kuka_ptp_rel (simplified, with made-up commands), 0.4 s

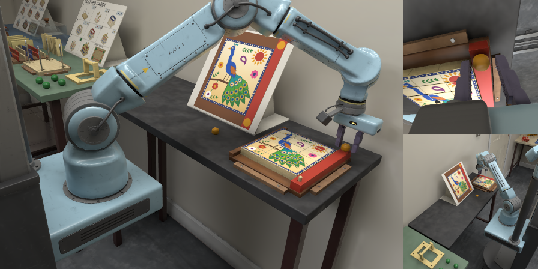R joints 22 49 -29 73 3 76 -75, 556 -374 52, 0 0 -100, 1 -100 0, 32. Torso joints 425. Base. Camera -249 -681 443, 63 64 -45, 73 -68 4

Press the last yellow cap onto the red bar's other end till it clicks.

PTP_REL {A1 -3.19, A2 -3.61, A3 -2.00, A4 5.09, A5 0.62, A6 -1.04, A7 0.25}
GRIP(34.9)
